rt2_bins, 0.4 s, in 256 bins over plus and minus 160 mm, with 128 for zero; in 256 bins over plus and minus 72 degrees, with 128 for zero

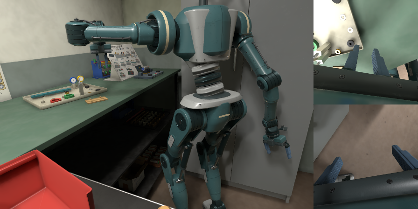R -156 -444 494, -27 -21 -94, -96 -5 29, 110. L 379 425 1046, 0 1 -100, -6 -100 -1, 29. Base. Camera -726 567 1181, 87 -36 -34, -40 -91 -5

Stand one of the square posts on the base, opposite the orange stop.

0 128 128 128 128 128 128 0 86 188 131 127 128 145 187 128 128 128
